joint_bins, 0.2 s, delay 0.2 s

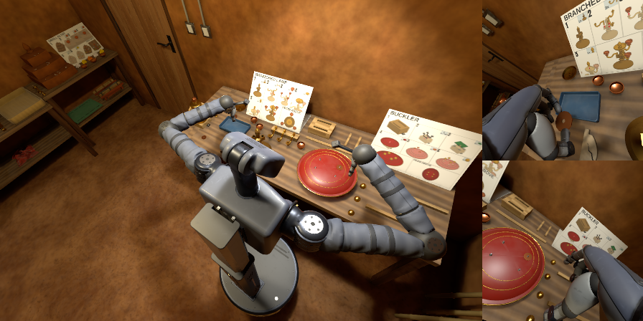R joints 85 64 -64 129 69 -91 60, 470 -240 312, -1 0 -100, 100 0 -1, 61, tips 15 -5 124, 15 98 126, 6 44 75, -10 40 66, -21 39 59. L joints 76 82 -71 114 55 -83 73, 497 460 237, 0 0 -100, -76 -65 0, 18, tips 16 -23 107, 17 -68 108, 6 -44 66, -10 -42 58, -22 -41 53. Torso joints 672. Base. Camera -213 -275 1165, 41 44 -80, 60 -79 -12

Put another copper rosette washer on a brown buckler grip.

128 128 128 128 128 128 128 162 128 128 128 128 128 128 128 128 128 128 128 128 128 128 128 137 108 130 132 131 110 138 37 129 129 128 128 128 128 128 128 129 128 128 128 128 128 128 129 128 128 128
